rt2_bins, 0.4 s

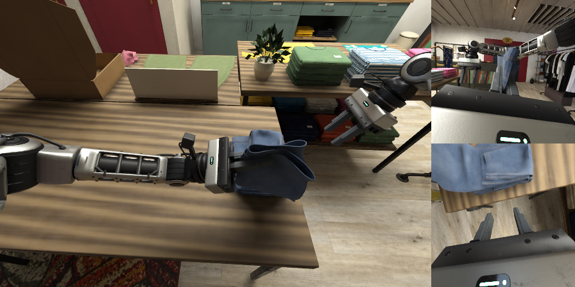R 469 -336 981, 2 42 -90, 100 -5 0, 44. L 326 -99 1063, -10 -91 40, -99 5 -14, 6. Base. Head 0 49. Camera 118 0 1341, 66 0 -75, 0 -100 0

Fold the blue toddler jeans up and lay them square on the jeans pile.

0 128 128 128 128 128 128 153 144 127 128 130 146 128 243 128 128 128 128 128
